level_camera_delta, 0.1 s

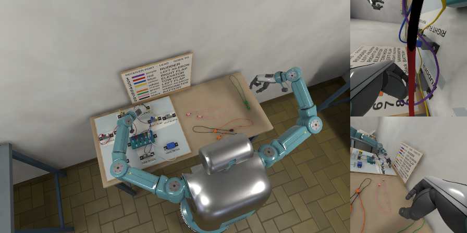R 448 1114 705, -28 95 -13, -85 -18 49, 15, tips 15 25 125, 15 68 126, 7 43 74. L -257 1295 686, -21 71 67, -87 17 -46, 0, tips 16 -40 123, 16 -58 126, 7 -45 63. Base. Camera 1356, -2 90 43, 100 2 0

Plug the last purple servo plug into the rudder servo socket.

R499500501500500500499t500499500i499500500m500500500 L500504500498507503501t505476489i505528486m500500501 B500500500
